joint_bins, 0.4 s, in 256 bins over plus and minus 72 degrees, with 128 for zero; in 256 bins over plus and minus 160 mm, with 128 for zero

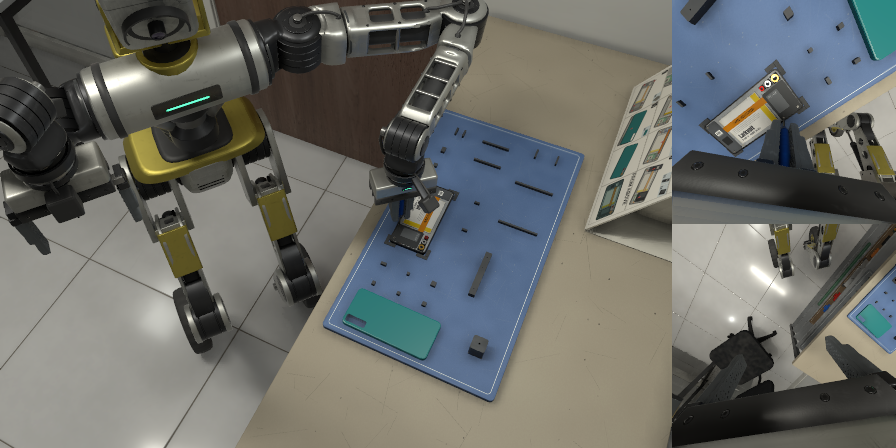R joints 155 36 -120 94 -41 101 -131, 359 -184 381, 0 0 -100, 0 100 0, 110. L joints 80 79 -84 130 -94 88 41, 321 299 65, 0 0 -100, -18 -98 0, 12. Torso joints 343. Base. Camera 910 -45 1059, -52 19 -83, 40 92 -4

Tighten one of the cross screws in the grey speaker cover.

128 128 128 128 128 128 128 255 124 128 130 128 126 127 184 22 128 128 128 128
